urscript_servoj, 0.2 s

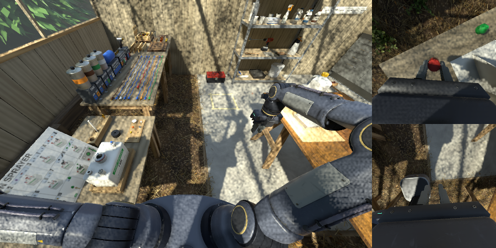R joints 17 15 6 92 -22 70 -4, 438 -355 307, 0 0 -100, 0 -100 0, 22. L joints 84 52 -29 50 40 56 -54, 21 829 82, 10 18 -98, 87 -50 0, 30. Torso joints 506. Base. Head 0 49. Camera 49 2 798, 66 0 -75, 0 -100 0
servoj([0.2973, 0.2628, 0.1088, 1.6085, -0.3894, 1.2275, -0.0651]) # right
rq_move(203) # right
servoj([1.4748, 0.9115, -0.5099, 0.8670, 0.6993, 0.9713, -0.9373]) # left
rq_move(186) # left
set_torso([0.506])
set_base([0.000, 0.000, 0.0000])
set_head([-0.0002, 0.8515])

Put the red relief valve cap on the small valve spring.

servoj([1.4583, 0.8126, -0.5315, 0.8759, 0.6582, 1.0605, -0.9055]) # left
rq_move(255) # left
set_base([0.000, 0.000, 0.0002])
